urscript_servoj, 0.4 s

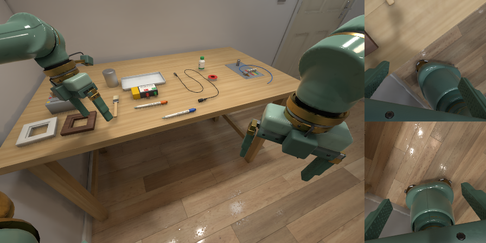R joints 122 23 -89 109 -112 113 -131, 463 -53 130, 0 0 -100, 0 -100 0, 110. L joints 54 103 -30 117 146 -101 52, 406 431 116, 6 -23 -97, 1 -97 24, 110. Torso joints 167. Camera 222 39 403, 65 34 -68, 46 -89 0
servoj([2.1280, 0.4049, -1.5462, 1.8960, -1.9545, 1.9715, -2.2892]) # right
rq_move(0) # right
servoj([0.9448, 1.7990, -0.5270, 2.0348, 2.5413, -1.7669, 0.8998]) # left
rq_move(0) # left
set_torso([0.167])

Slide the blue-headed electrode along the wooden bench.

servoj([2.1245, 0.4047, -1.5483, 1.8956, -1.9560, 1.9694, -2.2890]) # right
servoj([1.1825, 1.5595, -0.7120, 1.9299, 2.5575, -1.8989, 0.8642]) # left
set_torso([0.168])
